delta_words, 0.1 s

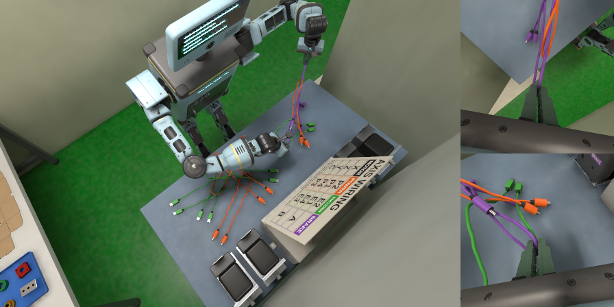R 199 1113 569, 55 77 33, 51 0 -86, 6. L 307 941 938, 1 100 5, -97 0 25, 5. Base. Camera 1198, -6 90 43, 100 7 0

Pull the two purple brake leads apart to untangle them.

R right 0 tipaway 0 close 6 L right 0 close 5
